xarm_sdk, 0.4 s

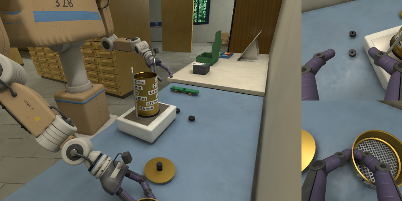R 502 -363 24, 80 4 -59, 11 -99 9, 0, tips 0 -6 145, 0 6 146. L 406 191 183, 70 -44 -57, -53 -85 0, 58, tips 0 37 146, 0 -37 147. Base. Camera 617 -617 461, -31 84 -44, 95 32 -6
right.set_servo_cartesian([501.6, -362.8, 24.0, 171.8, -53.2, 13.0])
right.set_gripper_position(0)
right.move_thumb(0.0, -6.4, 144.6)
right.move_index(0.0, 5.6, 145.9)
left.set_servo_cartesian([406.2, 191.1, 182.6, -179.7, -55.3, -32.4])
left.set_gripper_position(390)
left.move_thumb(0.0, 37.3, 146.0)
left.move_index(0.0, -37.2, 146.9)
base.move(0.0, 0.0, 0.0)

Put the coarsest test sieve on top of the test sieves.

right.set_servo_cartesian([501.6, -363.0, 32.5, 171.8, -53.2, 13.0])
right.move_thumb(0.0, 19.2, 127.7)
right.move_index(0.0, -32.0, 117.5)
left.set_servo_cartesian([406.1, 191.1, 182.6, -179.7, -55.3, -32.4])
left.set_gripper_position(393)
left.move_thumb(0.0, 37.1, 146.0)
left.move_index(0.0, -37.4, 146.9)
base.move(0.1, -0.2, 0.0)
